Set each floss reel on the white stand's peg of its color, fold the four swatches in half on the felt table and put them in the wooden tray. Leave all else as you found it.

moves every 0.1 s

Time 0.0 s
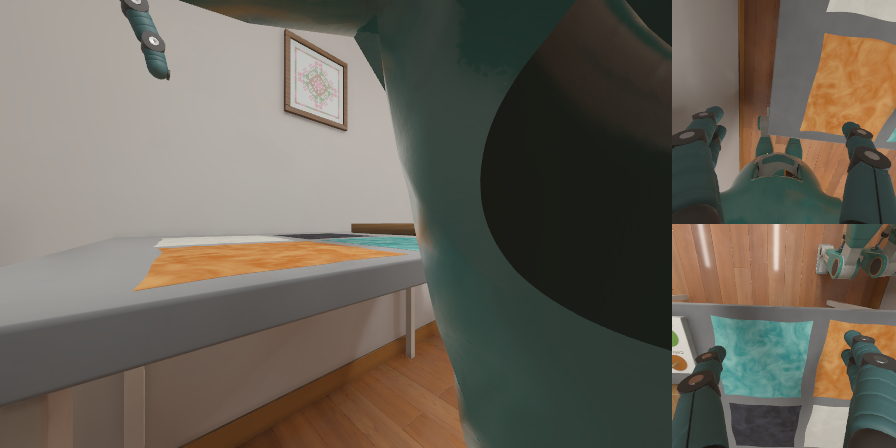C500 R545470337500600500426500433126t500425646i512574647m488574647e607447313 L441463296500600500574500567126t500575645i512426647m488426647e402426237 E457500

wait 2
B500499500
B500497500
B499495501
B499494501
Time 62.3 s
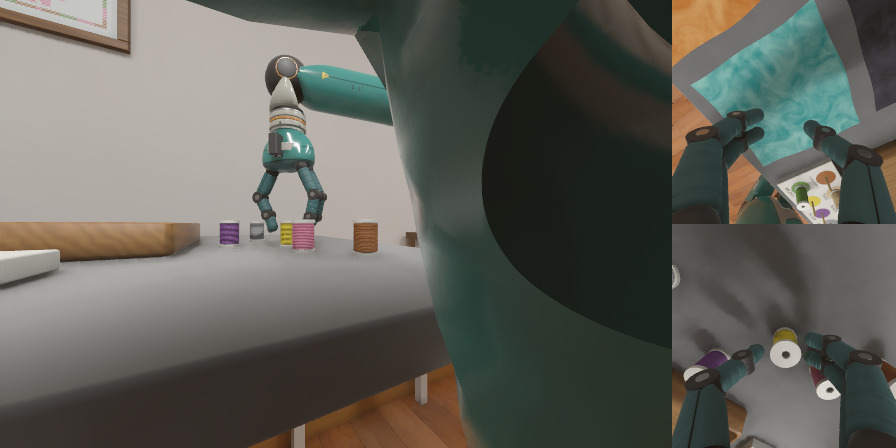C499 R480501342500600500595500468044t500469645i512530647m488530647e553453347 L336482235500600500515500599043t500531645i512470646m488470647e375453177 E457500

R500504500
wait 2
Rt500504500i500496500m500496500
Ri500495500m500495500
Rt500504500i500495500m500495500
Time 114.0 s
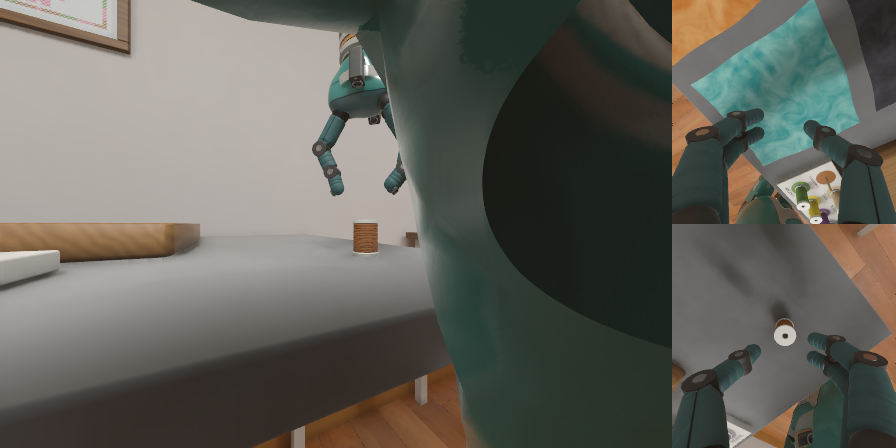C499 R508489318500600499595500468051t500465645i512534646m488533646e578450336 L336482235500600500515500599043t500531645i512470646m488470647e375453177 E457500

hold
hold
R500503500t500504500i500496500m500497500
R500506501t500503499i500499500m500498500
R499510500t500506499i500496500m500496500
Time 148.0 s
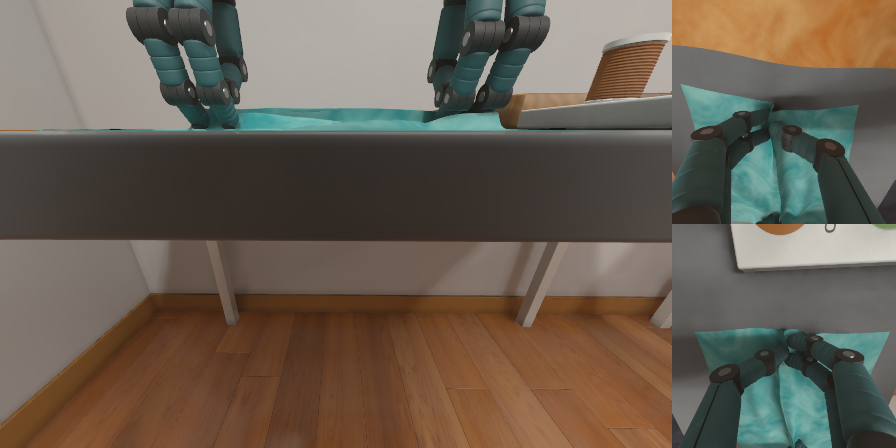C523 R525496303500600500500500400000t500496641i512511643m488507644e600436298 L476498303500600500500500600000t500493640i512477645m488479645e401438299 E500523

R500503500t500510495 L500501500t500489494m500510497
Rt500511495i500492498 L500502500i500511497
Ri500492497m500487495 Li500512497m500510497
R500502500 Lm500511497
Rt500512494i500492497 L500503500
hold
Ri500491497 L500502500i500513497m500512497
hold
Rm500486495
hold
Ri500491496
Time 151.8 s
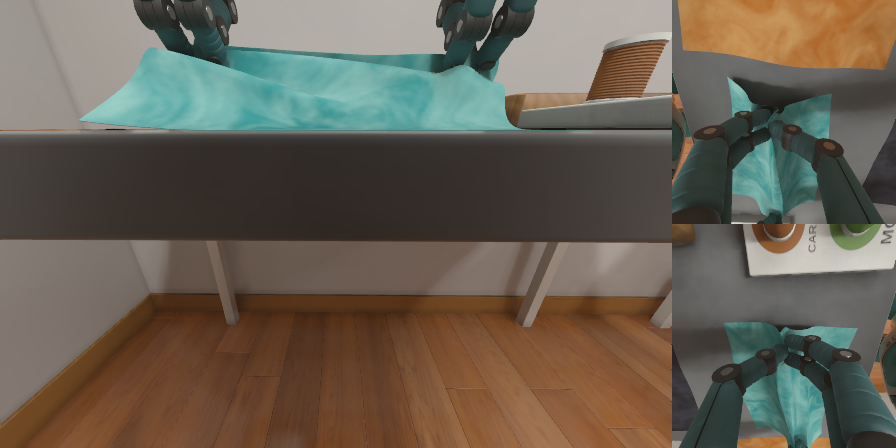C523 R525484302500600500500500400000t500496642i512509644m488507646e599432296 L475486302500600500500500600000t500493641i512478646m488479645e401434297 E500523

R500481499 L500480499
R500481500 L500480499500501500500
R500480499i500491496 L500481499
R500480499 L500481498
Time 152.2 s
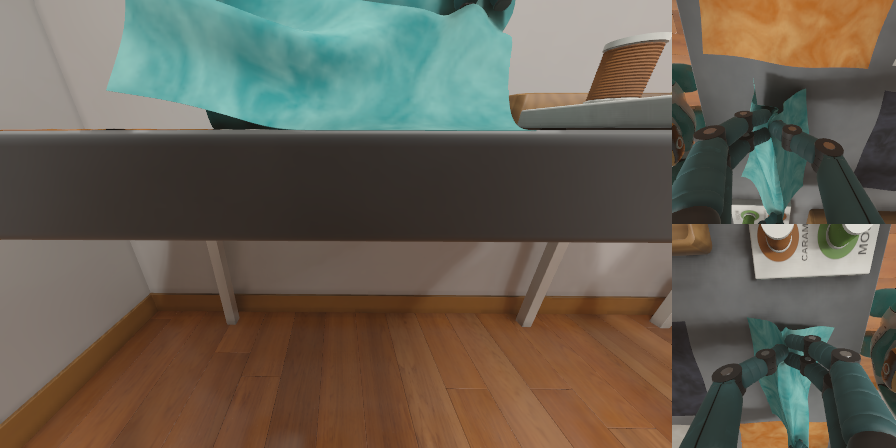C523 R525476302500600500500500400000t500496642i512509644m488507646e599428295 L475477302500600500501500600000t500493641i512478646m488479645e402430295 E500523

R500480499e498489495 L500480498
R500482499 L500481498
R500484499 L500483499
R500487499 L500486499e500491495
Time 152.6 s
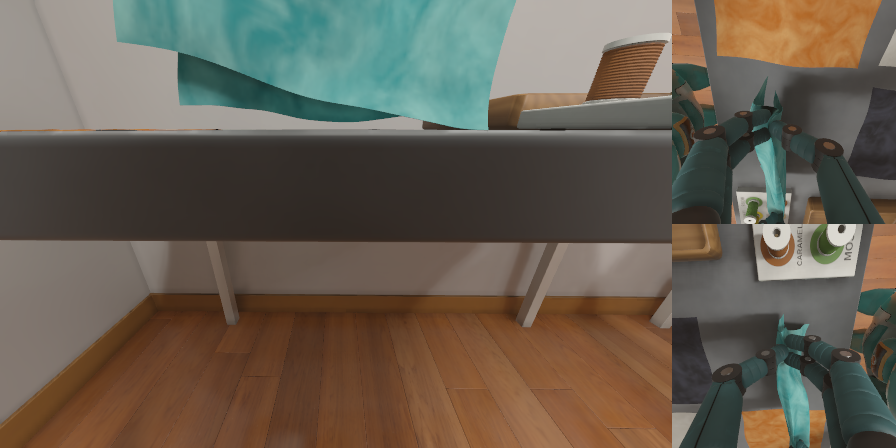C523 R525469301500600500500500400000t500496642i512509644m488507646e598425293 L476470301500600500501500600000t500493641i512478646m488479645e403427294 E500523

R500488500 L500489499e500493496
R500491500 L499492499
R500494500 L500494500
hold
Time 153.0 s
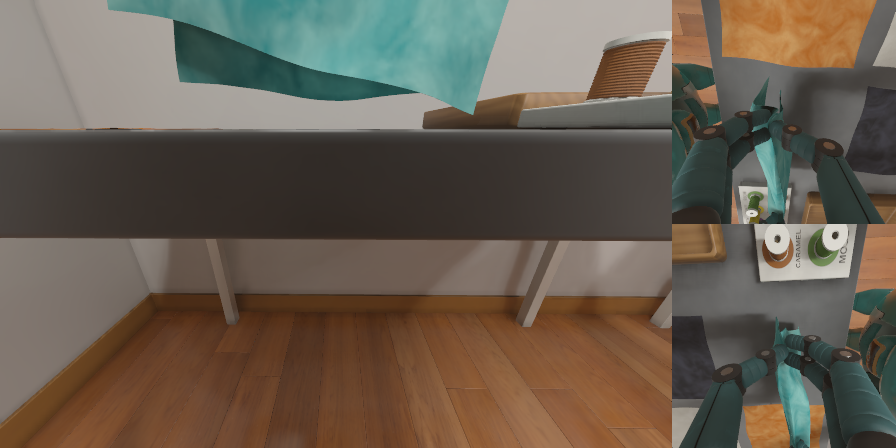C523 R525465301500600500500500400000t500496642i512509644m488507646e597423293 L475466301500600500500500600000t500493641i512478646m488479645e403425293 E500523

L500499500
R500500500
hold
hold
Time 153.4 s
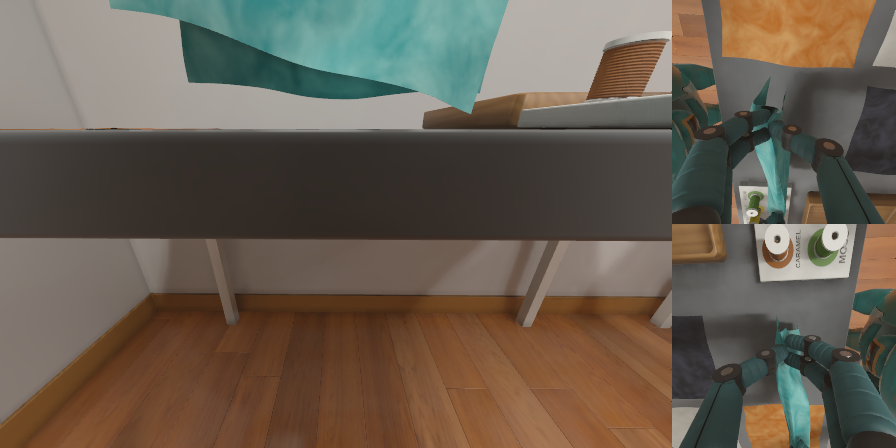C523 R525464301500600500500500400000t500496642i512509644m488507646e597423293 L475466301500600500501500600000t500493641i512478646m488479645e404425293 E500523

hold
hold
hold
hold
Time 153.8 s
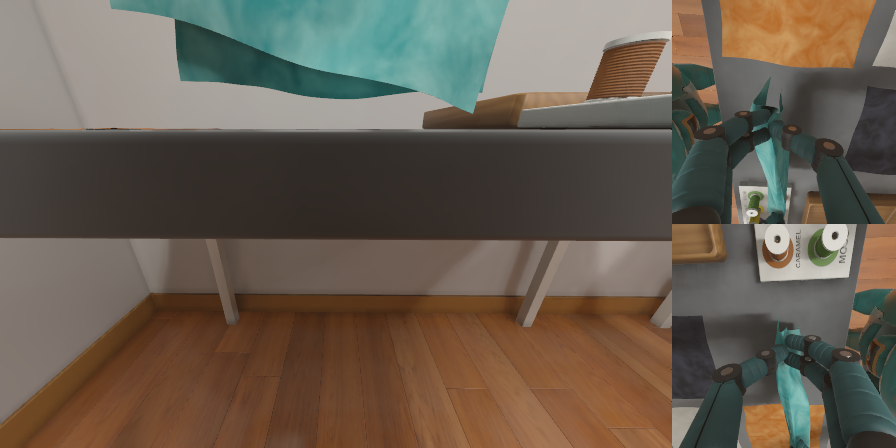C523 R525464301500600500500500400000t500496642i512509644m488507646e597423293 L475466301500600500501500600000t500493641i512478646m488479645e404425293 E500523

hold
hold
hold
hold
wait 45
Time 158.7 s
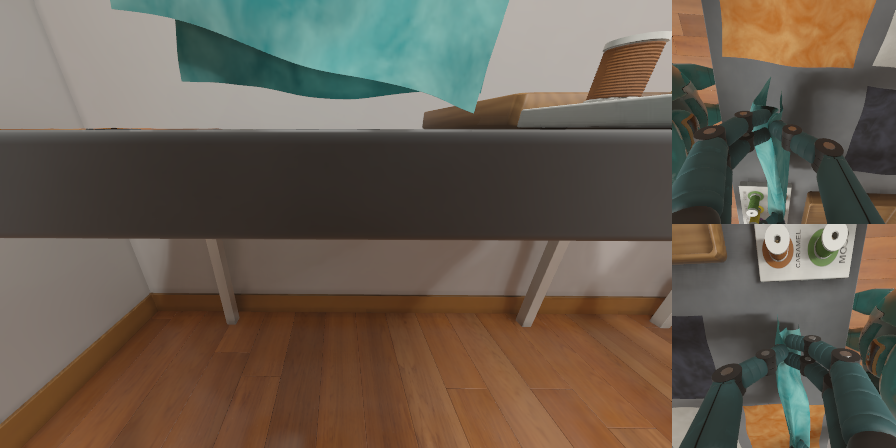C523 R525465301500600500500500400000t500496642i512509644m488507646e597423293 L475466301500600500500500600000t500493641i512478646m488479645e403425293 E500523

R500501502499500500500 L500501502
R500502505 L500502505499500499500
R500504507498500500500 L500504508498500500500
R500505509497500500500 L499505510498500500500
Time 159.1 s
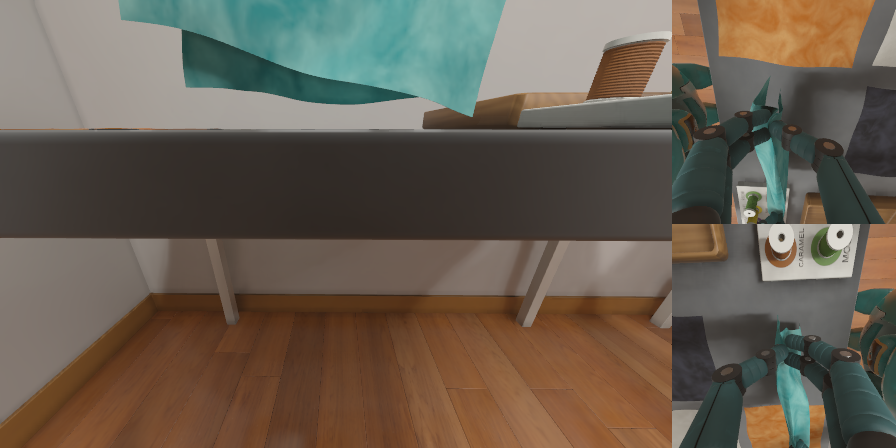C523 R525466303500600498500498400000t500496642i512509644m488507646e597424293 L475467304500600498501502600000t500493641i512478646m488479645e404426294 E500523

R500506512497500500500 L500506511497500500500
R500507514497500500500 L500507513496500500500
R500508514497500500500 L500508514496500500500
R501509514496500500500 L501508515497500500500
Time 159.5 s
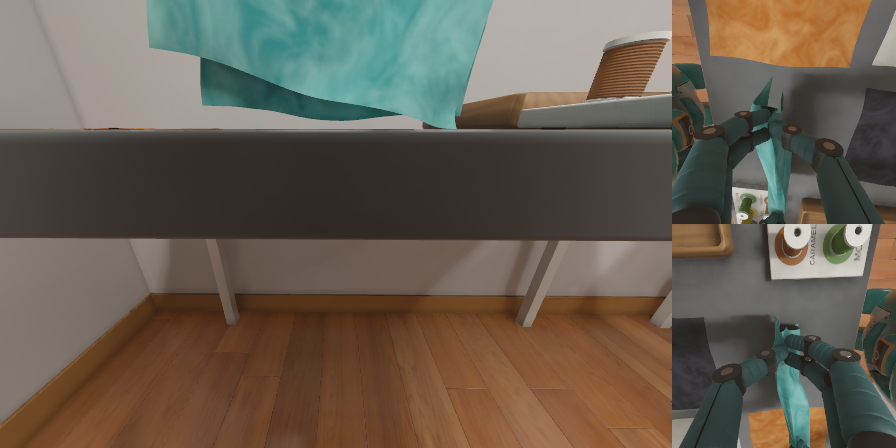C523 R525469309500600492500492400000t500496642i512509644m488507646e596427296 L475470309500600493500507600000t500493641i512478646m488479645e405429296 E500523

R501509514496500500500 L501509514497500500500
R500509514497500500500 L500509514496500500500
R500509513497500500500 L500509514496500500500
R500510513496500500500 L500509513497500500500
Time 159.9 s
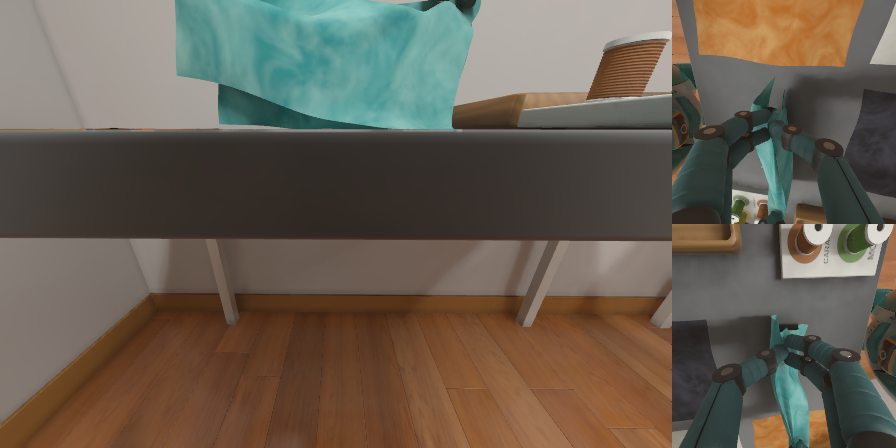C523 R525472314500599487500487401000t500496642i512509644m488507646e594430299 L476473314500599487500513599000t500493641i512478646m488479645e406432299 E500523

R500510513496500500500 L500510513497500500500
R500510513497500500500 L500510513496500500500
R500510513497500500500 L500510513496500500500
R500510513496500500500e494504505 L500511512497500500500
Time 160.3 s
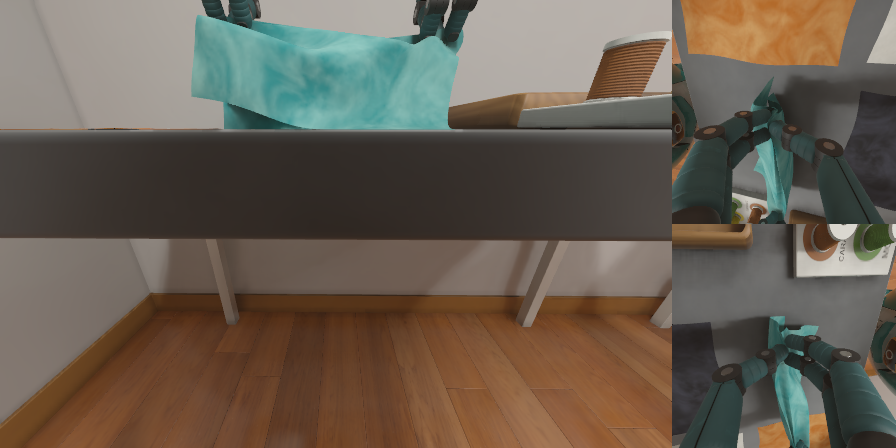C523 R525477320500598481500481402000t500496642i512509644m488506646e592434301 L475478321500598481500519598000t500493641i512478646m488479645e408435301 E500523

R500511512496500500500 L500511512497500500500
R500511511497500500500 L501511512496500500500
R500512511497500500500 L501512512496500500500
R500512511496500500500 L500512511497500500500
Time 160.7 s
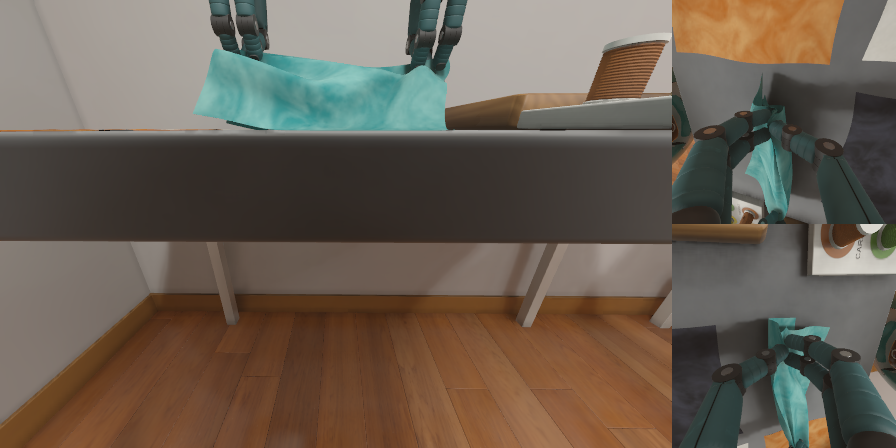C523 R525482325500597475500475403000t500496642i512509644m488506646e590436303 L476484326500597476500524597000t500493641i512478646m488479645e411439304 E500523

R500512511496500500500 L500512511497500500500
R500512510497500500500 L500512510496500500500
R501513510497500500500 L500513510496500500500
R500513509496500500500 L500513509497500500500
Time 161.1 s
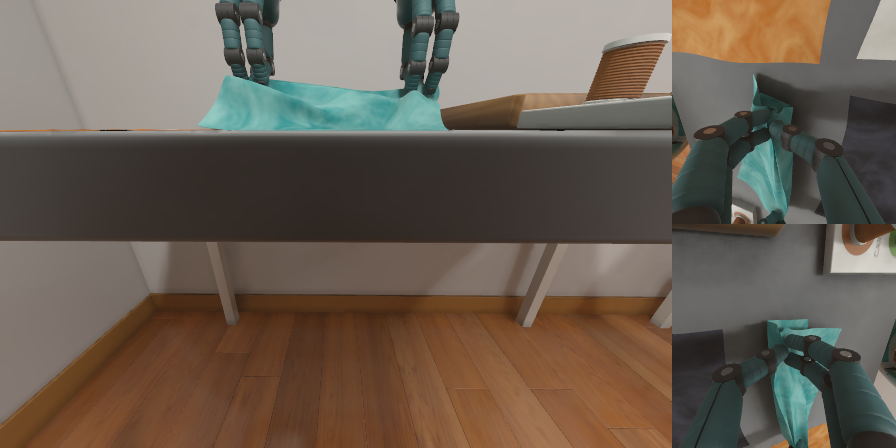C523 R525488330500595470500470405000t500496642i512509644m488506646e587440306 L476489330500595470500530595000t500493641i512478645m488479645e414443306 E500523

R500512508497500500500 L500512508497500500500
R500510506498500500500 L500510506497500500500
R500508504498501500500 L500508504
R500506503 L501505503499500500500
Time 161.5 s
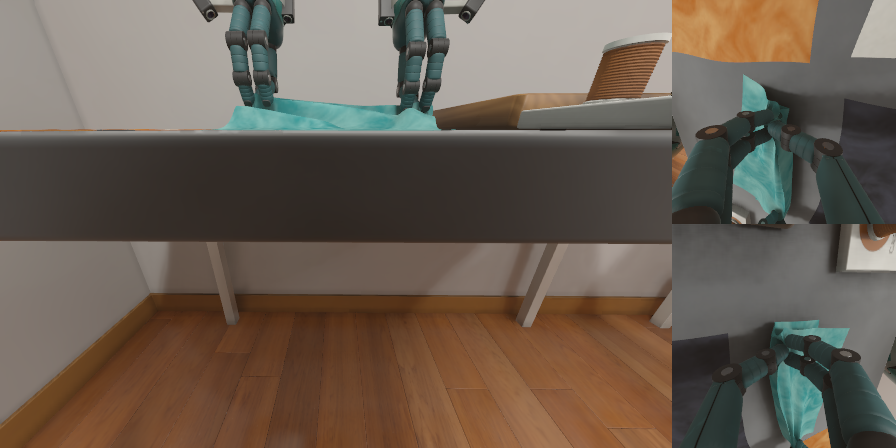C523 R525492332500594466500466406000t500496642i512509644m488506646e585443308 L476493332500594467500533594000t500492640i512481645m488480645e416446308 E500523

Lt500490494
L500501500m500512497
hold
Lm500512496
Lt500491494
R500499501t500504497i500499499m500495497 L500499501t500502499i500505499m500506498
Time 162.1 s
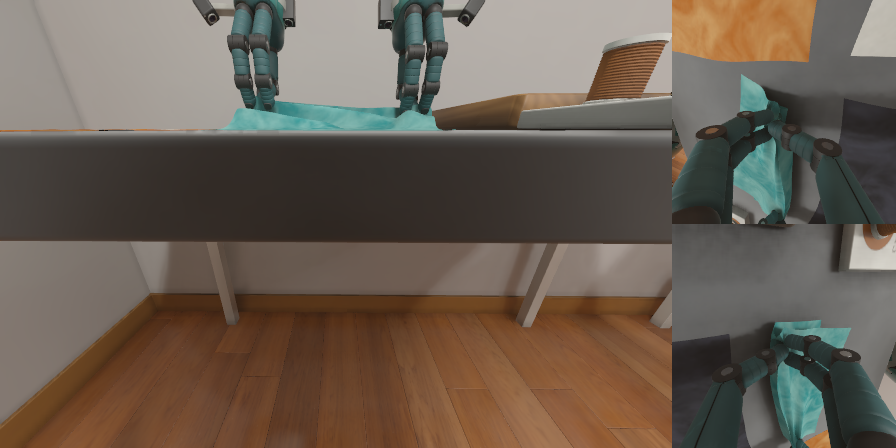C523 R525492332500594466499466406000t500496642i512509644m488506646e585444308 L476494332500594466500534594000t500492641i512481645m488480645e416446308 E500523

R500498502t500485502i500513502m500513500 L500498502t500525505i500494501m500495501
R500498503t500472503i500522503m500525501 L500497503t500538505i500487502m500488501
R500498503t500471503i500521502m500526501 L500498503i500485502m500486502
R500498503t500482501i500514501m500517501 L500498503t500522501
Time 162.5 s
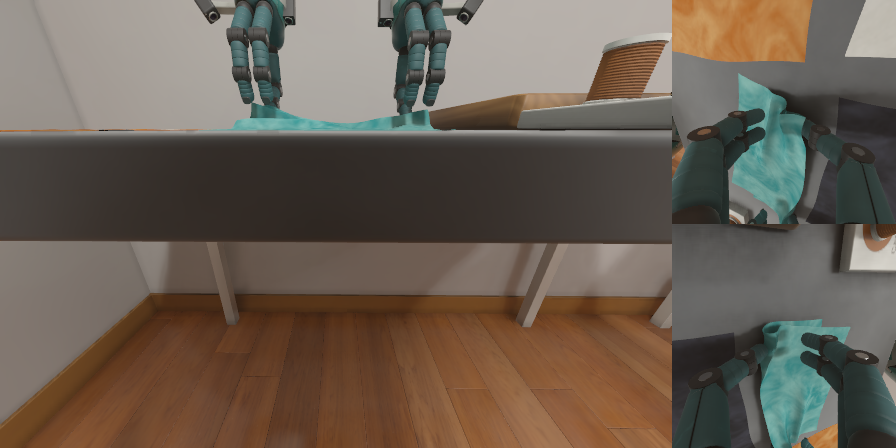C523 R525491334500594466500466406042t500470645i512529646m488529646e584444308 L476493334500594466500534594041t500527646i512469647m488470647e417446308 E500523

R500498503m500507500 L500498503i500496500
R500498503 L500498503m500498500
R500499503i500501500 L500498503e503495500
R500499503 L500498503e502494499
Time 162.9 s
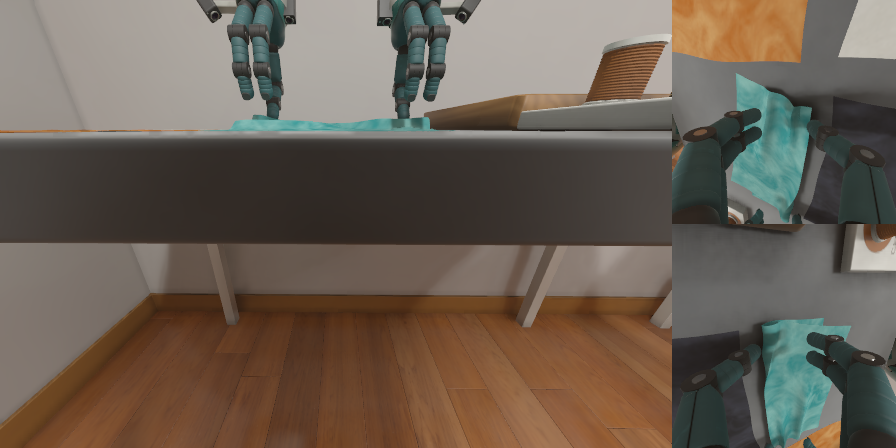C523 R525491335500594466499466406050t500466645i512533647m488533647e583443308 L476492335500594466500534594050t500534646i512467647m488467647e418445308 E500523

R500498503 L501498502e503492499
R500498503 L500499503e502495499
R500498503 L500497503e503495500
R500498503 L500498503e503496500
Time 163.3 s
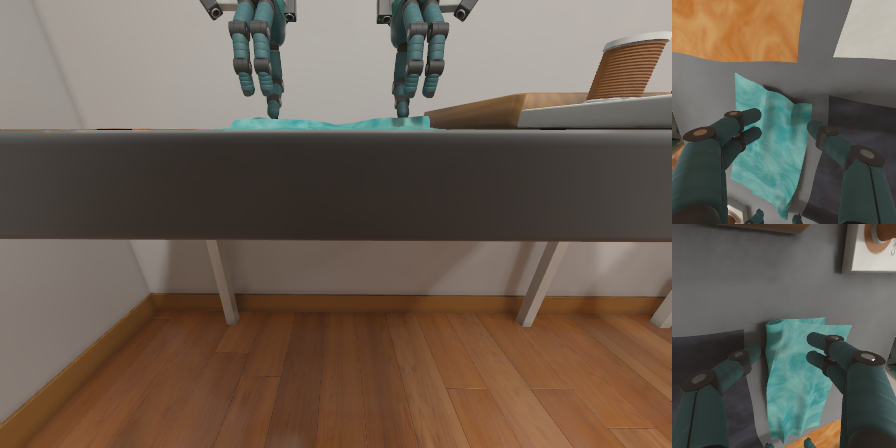C523 R525490336500594466500466406051t500465645i512533647m488533647e582443309 L475491336500594466500534594050t500535646i512467647m488467647e419442308 E500523

R500497503 L501497503
R500497501 L500497502501500500500
R500494501502499500500 L500494501502500500500
R500491501504499500500 L500491500504500500500
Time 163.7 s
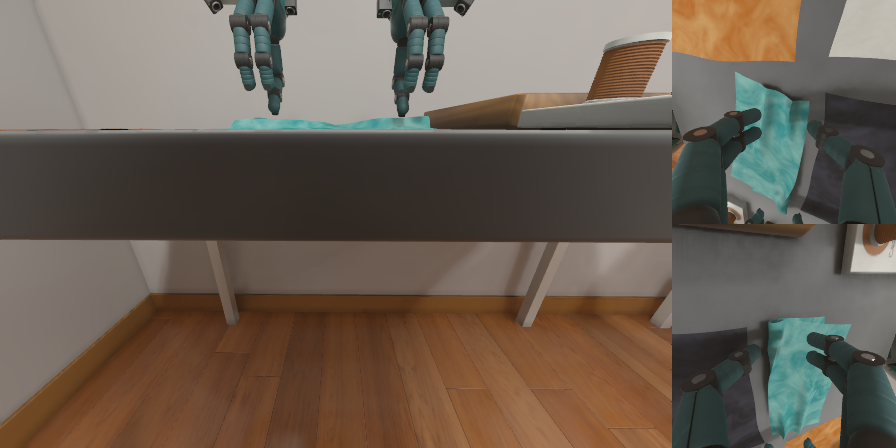C523 R525488337500594467500467406051t500465645i512533647m488533647e582442308 L476489337500595468500532595050t500535646i512467647m488467647e419441308 E500523

R500488501505500500500 L500488500505500500500
R500485501506500500500 L500485501506500500500
R500483501507500500500 L500483501507500500500
R500484501507500500500 L499484501506500500500
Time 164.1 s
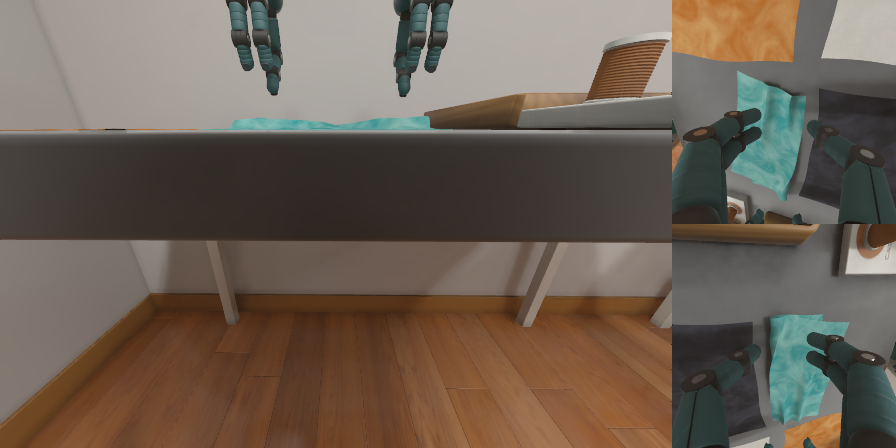C523 R525481338500597477500477403051t500465645i512533647m488533647e583438307 L476482338500597477500523597050t500535646i512467647m488467647e418437306 E500523

R500487501505500500500 L499487501505500500500
R500490501504500500500 L500491501504500500500
R500493501503500500500 L500493501503500500500
L500496500
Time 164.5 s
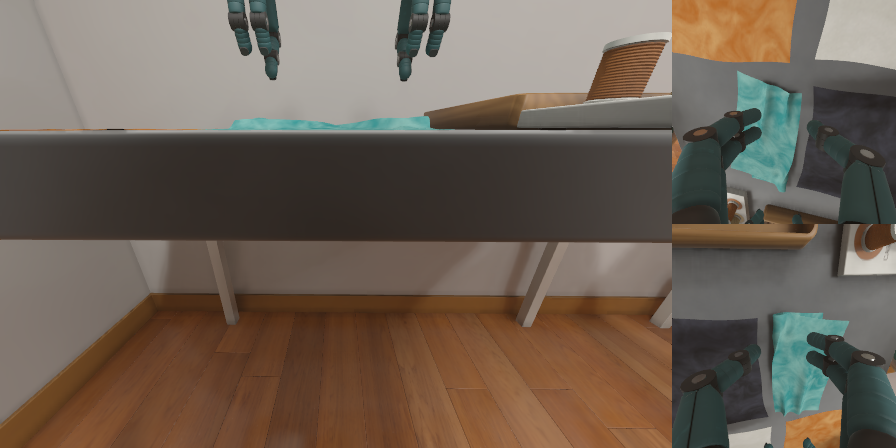C523 R525477338500598482500482402051t500465645i512533647m488533647e584436305 L476478338500599483501517599050t500535646i512467647m488467647e417434305 E500523

hold
hold
R499502498501501500500t500504500i500496500m500496500 L500502498501500500500t500495500i500504500m500505500
R498503495t500511500i500488500m500488500 L500504495t500487500i500512500m500512500
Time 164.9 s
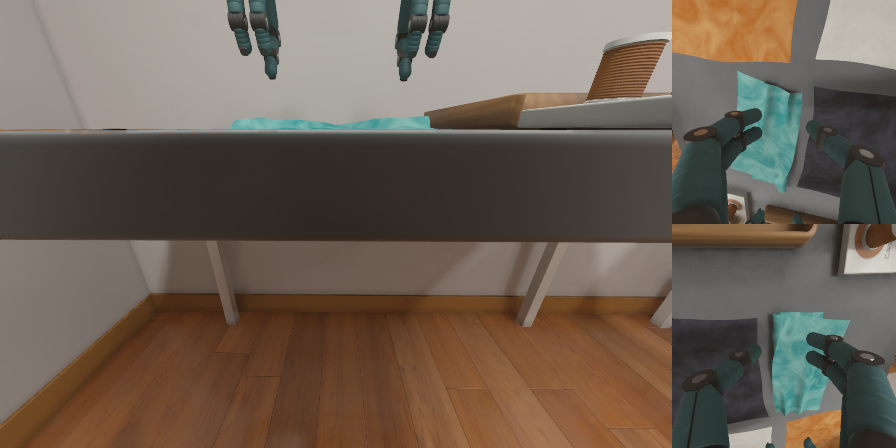C523 R525478337500599483499483401047t500467645i512531647m488531647e584435305 L476479337500599484501516599046t500532646i512469647m488469647e416434304 E500523

R497505491502501500500t500511500i500488500m500488500 L500505493502501500500t500487500i500512500m500513500
R496507489502501500500i500493500m500494500 L500507490503502499500t500496499i500502499m500503499
R496509486503502500500t500505499i500496499m500496499 L500509487503502499500t500490497i500508498m500508498
R495510483504503500500t500502500i500497500m500497500e508498496 L500511485504502500500t500496499i500502500m500503500
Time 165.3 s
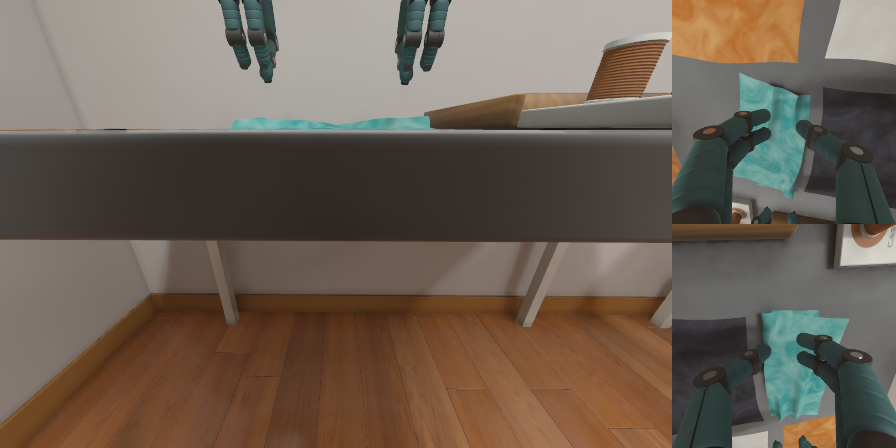C523 R523481332500599487497487401027t500478645i512521646m488521646e587436304 L476482333500599488503512599023t500520645i512479646m488480646e412435303 E500523

R494510482504503500500t500504499i500496499m500496499e507495495 L501512485504503500500t500489497i500508498m500508498
R494511482504502500500t500512496i500490497m500491497e505498497 L501512485504503500500t500502501i500501501m500500501
R494512482504502500500t500502500i500498500m500498500e505501498 L501513485504502500500
R494513483504503500500t500506499i500494499m500494499e504502499 L500515486504502500500
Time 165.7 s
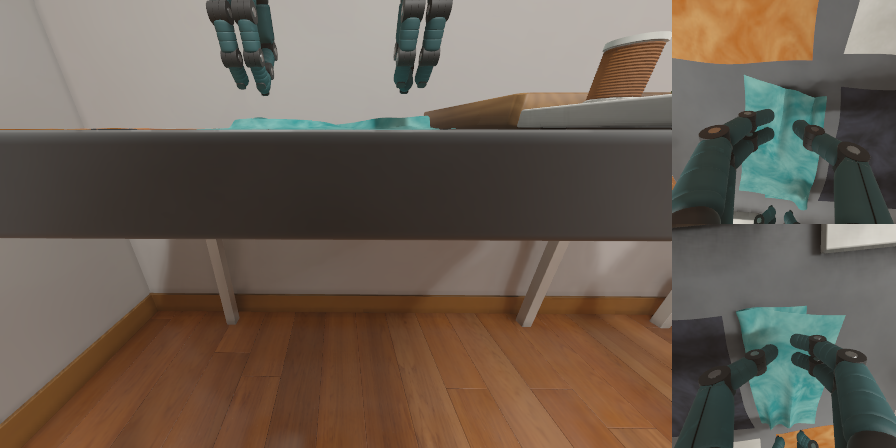C523 R521486325500600494493494400015t500484643i512515645m488516645e590435303 L476488326500600494507506600021t500519645i512481646m488482647e408436301 E500523

R495514487503503500500t500495503i500504502m500504502e503501499 L500516490503502499500
R497515492503502500500 L500515494503502499500
R499514496503501500500 L500513497503502500500
R500511498502501500500 L500510499502502500500
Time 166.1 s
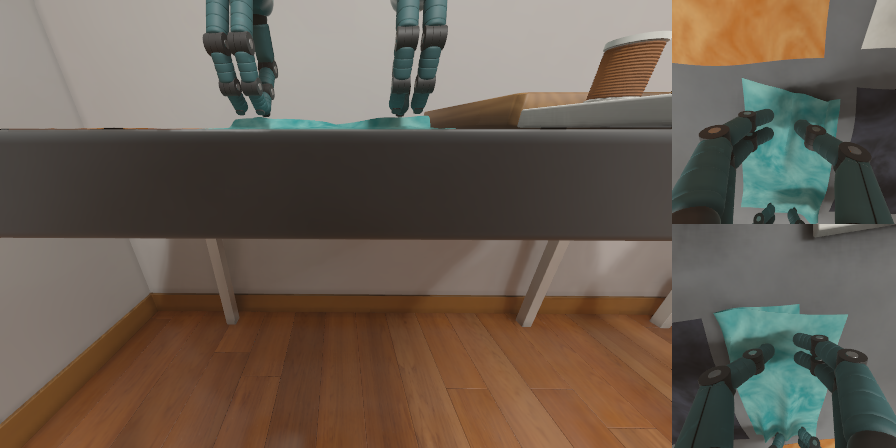C523 R519492322500600499490499400021t500481646i512518647m488519647e591436303 L476494324500600499510501599022t500520645i512481647m488481647e405438301 E500523

R500508499501501500500t500499500 L500507499501501500500
R500505500501501500500i500501500 L500505500
R500502500 L500502500501500500500
R500501500
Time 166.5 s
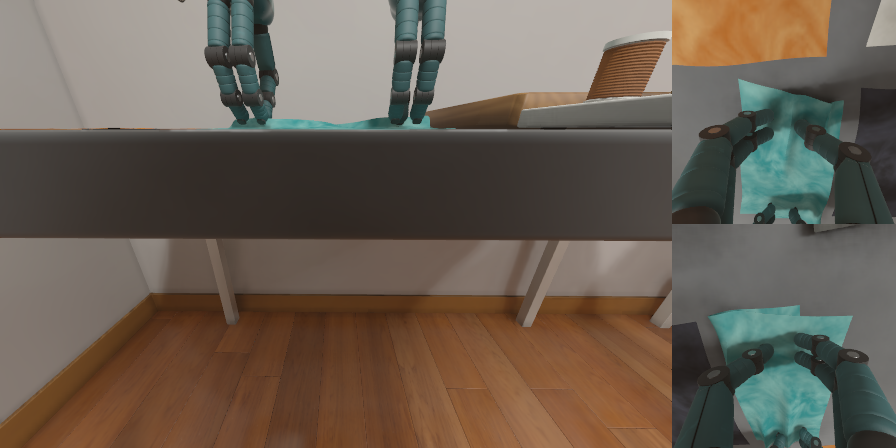C523 R519494322500600500489500401022t500480646i512519647m488519647e592437303 L476496324500600500511500599022t500520645i512481647m488481647e405439301 E500523

hold
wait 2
L500501500
R500501500
L500501500
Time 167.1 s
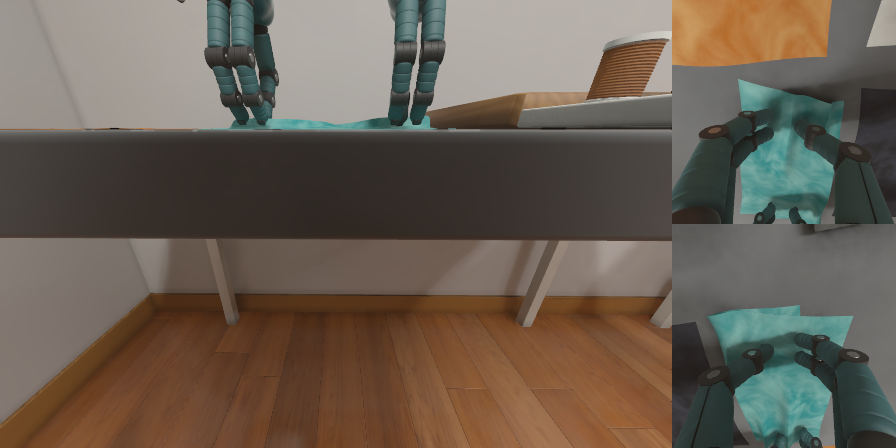C523 R519494322500600500489500401022t500480646i512519647m488519647e592437303 L476496324500600500511500599022t500520645i512481647m488481647e405439301 E500523

R500502500 L500501500
L500502500
R500501500
R500501500 L500501500
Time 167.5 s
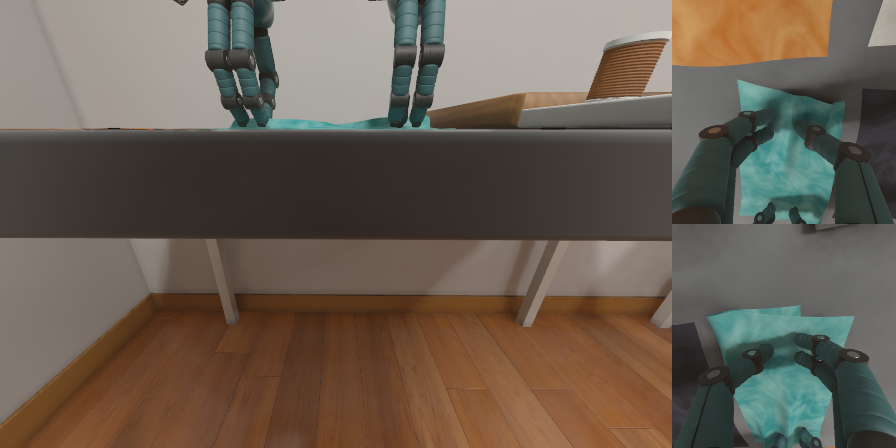C523 R519495322500600500489500401022t500480646i512519647m488519647e592437303 L476496324500600500511500599022t500520645i512481647m488481647e405439301 E500523

R500502500 L500501500
hold
hold
hold
R500500501500499500500
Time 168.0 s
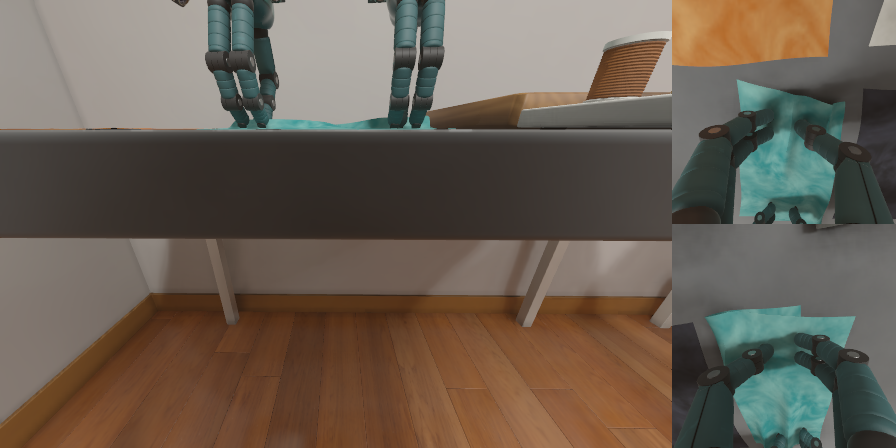C523 R519495322500600500489500401022t500480645i512519647m488519647e592437303 L476497324500600500511500599022t500520645i512481647m488481647e405439301 E500523

R500501503500498500500 L501501501500498500500
R500501505500498500500 L501502501500497500500
R501501507500498500500 L501502501500497500500
R501501507500497500500 L501502501500497500500
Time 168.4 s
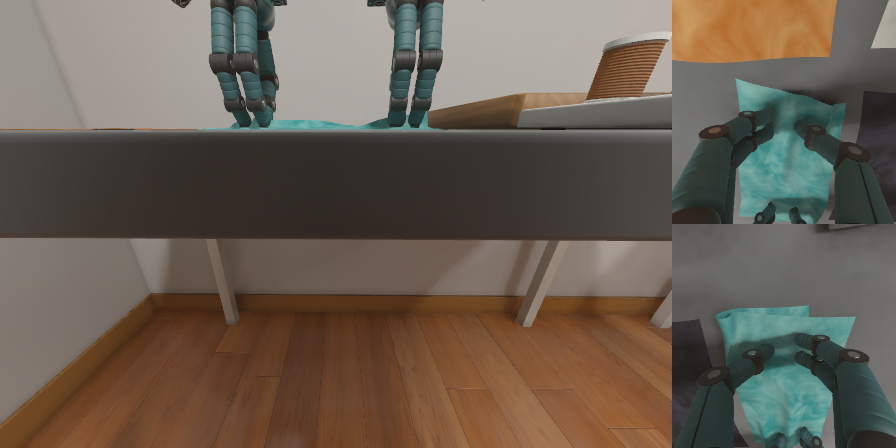C523 R520495324500600500493500400022t500481645i512519647m488519647e591438303 L476497324500600500507500600022t500520645i512481647m488481647e405439301 E500523

R501501506500497500500 L501502502500497500500
R501501506500497500500t500499500 L501501502500498500500
R500501507500497500500 L501501502500498500500
R500502507500497500500t500498501i500499500 L501501502500497500500
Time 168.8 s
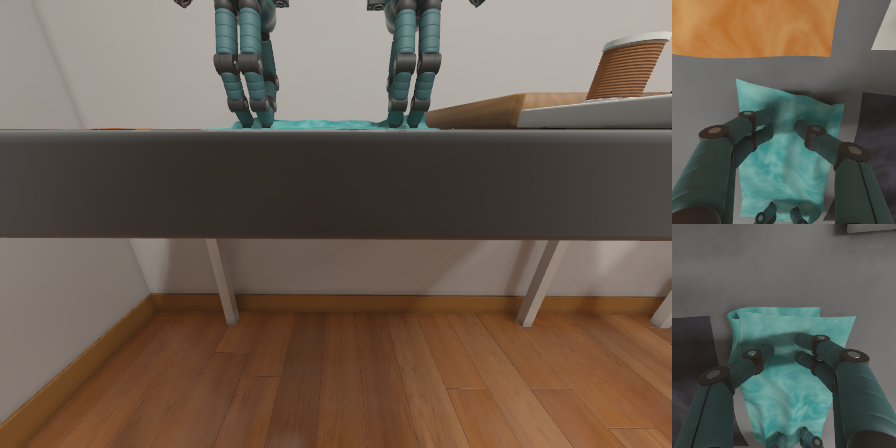C523 R520495326500600500497500400022t500481645i512519647m488519647e591438304 L477497325500600500504500600022t500520645i512481647m488481647e406439302 E500523

R500502506m500499500 L501501501500497500500
R501501506500498500500 L501501501500497500500
R501501507500497500500 L501501502500497500500
R501502507500497500500 L501501502500497500500
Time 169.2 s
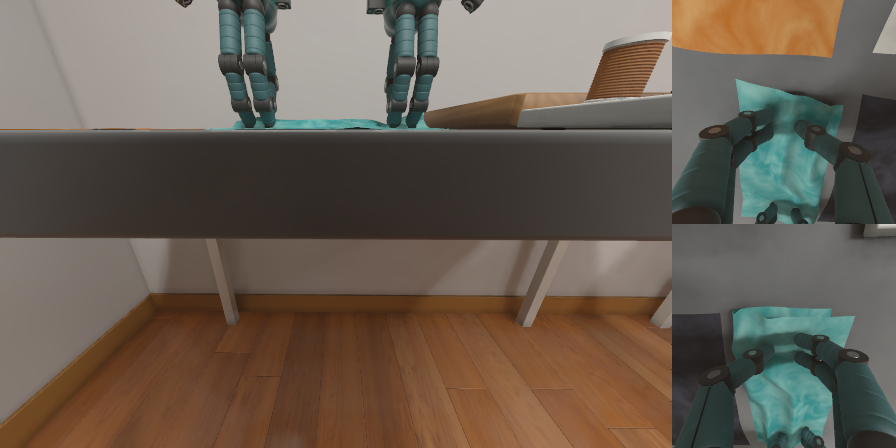C523 R520495329500600500501500400021t500481645i512519647m488519647e590439304 L477497325500600500499500600022t500520645i512481647m488481647e406439302 E500523

R500501506500497500500 L501501502500497500500
R500501506500497499500t500497501 L501501502500497500500
R500501506500497499500 L501501502500497500500
R501501506500497500500 L501501501500497500500
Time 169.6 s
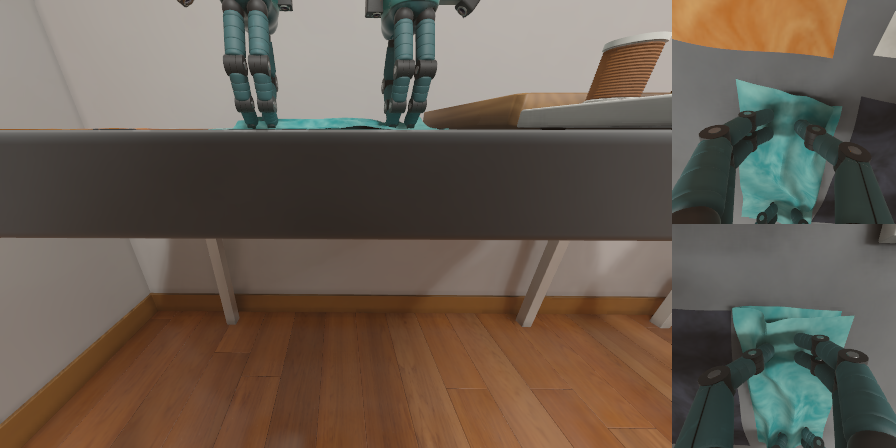C523 R520495331501600500506500400021t500481645i512519647m488519647e589439305 L477497326500600500494500600022t500520645i512481647m488481647e407439302 E500523

R501501506500497500500t500497501 L501501501500497500500
R501501506500498500500
R500502507500498500500 L501501502500498500500
R500502506500498500500t500496501m500501500 L501501502500498500500
